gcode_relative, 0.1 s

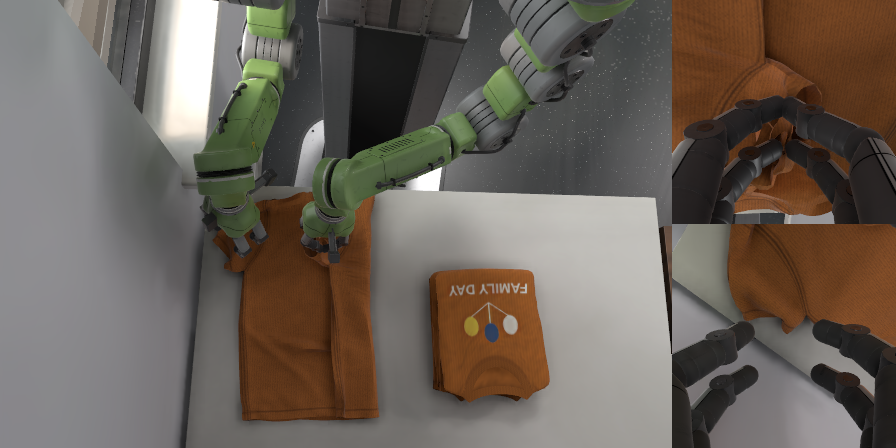R 338 -219 150, 11 -8 -99, 61 79 1, 40, tips 19 -28 147, 18 28 146, -18 28 147, -18 -28 147. L 305 -70 47, 15 -11 -98, 22 -97 14, 0, tips 18 4 147, 18 -6 148, -18 -8 148, -18 9 148. Base. Camera 562 1 1203, -24 -4 -97, -17 99 0

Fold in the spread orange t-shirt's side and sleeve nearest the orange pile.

T1 G91 G1 X0.0 Y0.0 Z0.0 A0.0 B0.0 C0.0 S39.8
T2 G91 G1 X-0.1 Y-1.2 Z-1.2
